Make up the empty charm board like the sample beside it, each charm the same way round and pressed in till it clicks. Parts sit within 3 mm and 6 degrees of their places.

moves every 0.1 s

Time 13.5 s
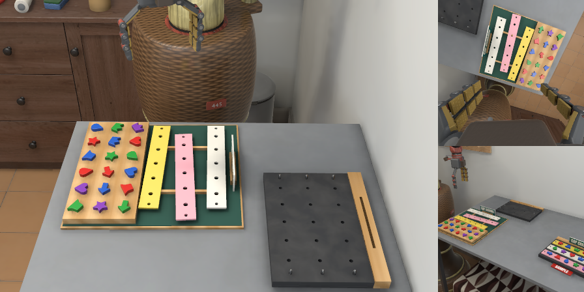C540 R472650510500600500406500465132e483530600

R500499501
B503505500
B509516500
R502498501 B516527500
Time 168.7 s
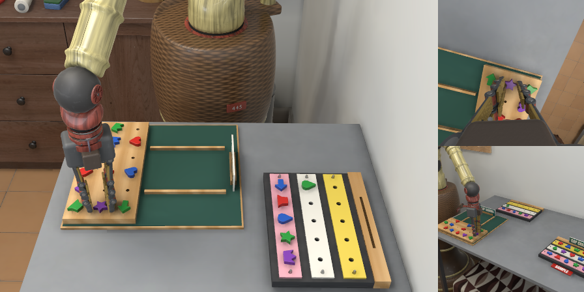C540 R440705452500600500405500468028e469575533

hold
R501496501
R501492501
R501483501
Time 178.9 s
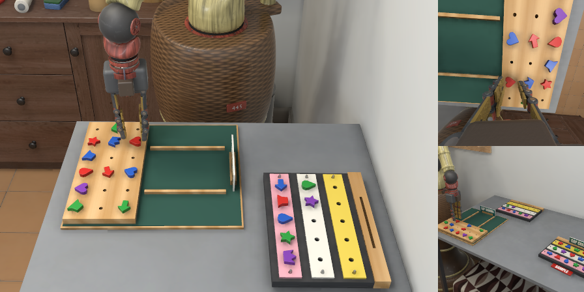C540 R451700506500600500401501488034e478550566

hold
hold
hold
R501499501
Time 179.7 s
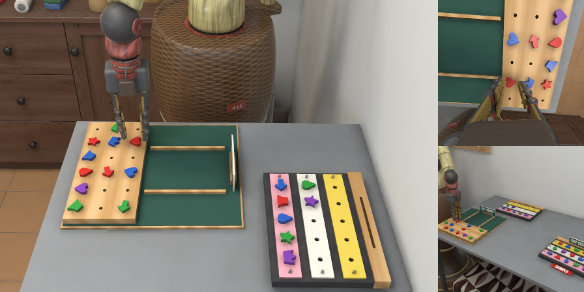C540 R452700507500600500401500488035e478550566

R500504501
R500509501
R501510502
R501507502
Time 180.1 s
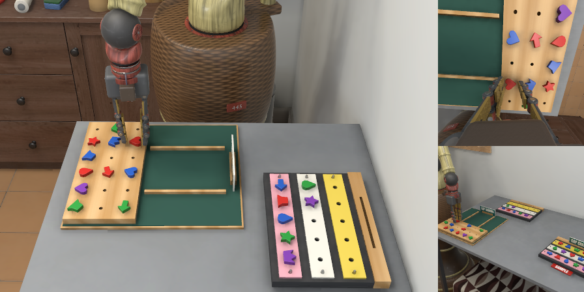C540 R452704506500600500401500488035e477551564

R501503502
hold
R500498501
hold
R500499501500500500483
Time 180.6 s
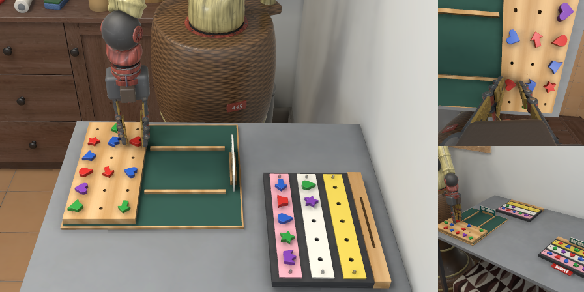C540 R452705507500600500401500488035e477552563

hold
hold
R501498501
hold
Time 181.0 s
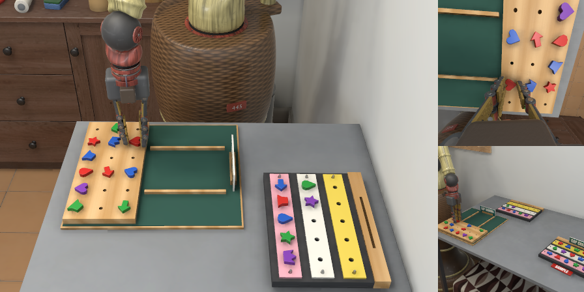C540 R452705507500600500401500488028e477552563

hold
hold
hold
hold
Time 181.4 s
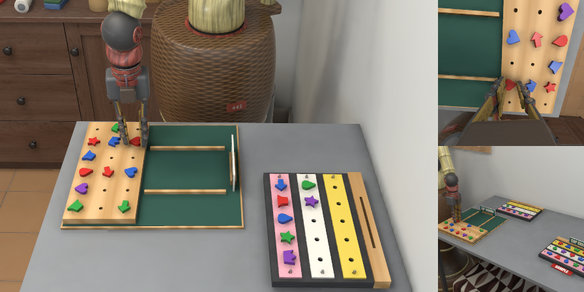C540 R452705507500600500401500488027e477552563

hold
hold
R501496501
R501493501
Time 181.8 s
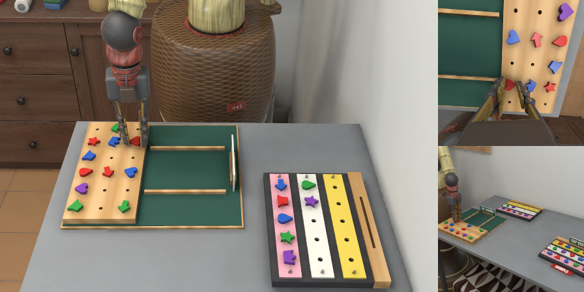C540 R452704506500600500401500488027e477552563

R501484501
R502475500
R512465494500501500500
R523463486500502500500
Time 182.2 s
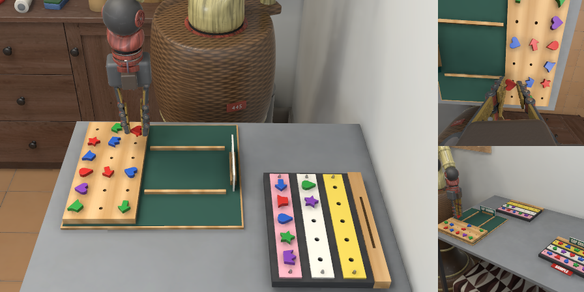C540 R455693505500600500401500489027e480547568

R536473479
R543488473500501500500
R547497471501502499500
R547499470500502499500
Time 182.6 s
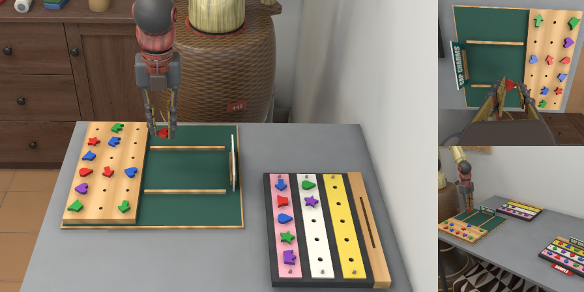C540 R470689495499600501400499491027e488546566

R547499472
R548499472499501499500
R548499472499502499500
R548499471
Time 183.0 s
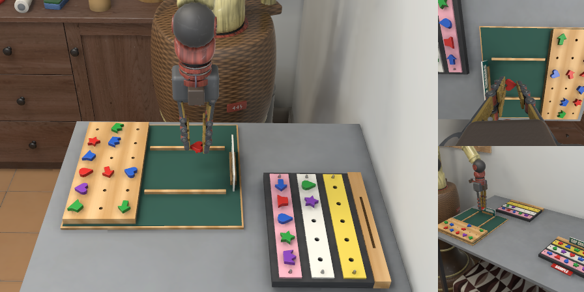C540 R492689481499600501400499494027e496549559

R547499471499501499500
R547499470499502499500
R547500471
R547500471
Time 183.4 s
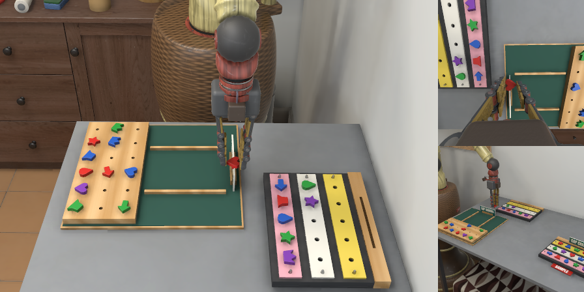C540 R512689469499600501400500496027e504553550

R547499471499502500500
R547498471
R547499472500502499500
R546499471
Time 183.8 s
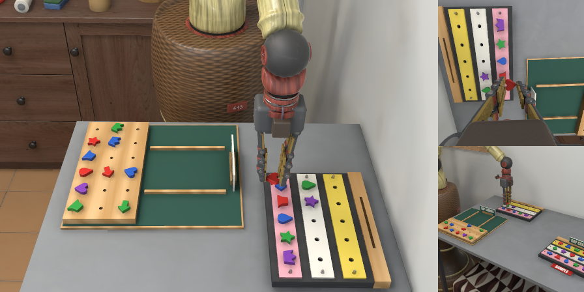C540 R532689456499600501400499499027e513560542

R545501471499501499500
R544503472499502499500
R536513479
R524522486499501500500
